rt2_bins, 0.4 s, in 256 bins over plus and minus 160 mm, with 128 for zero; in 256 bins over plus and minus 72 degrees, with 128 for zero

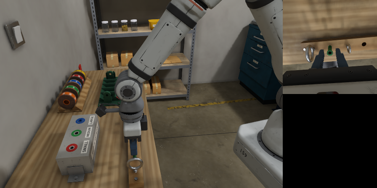R 518 -134 76, 1 0 -100, -18 -98 0, 31. Base. Camera 588 312 535, -20 -84 -50, -97 25 -4

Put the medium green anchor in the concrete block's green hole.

0 128 128 127 128 128 128 255 128 128 128
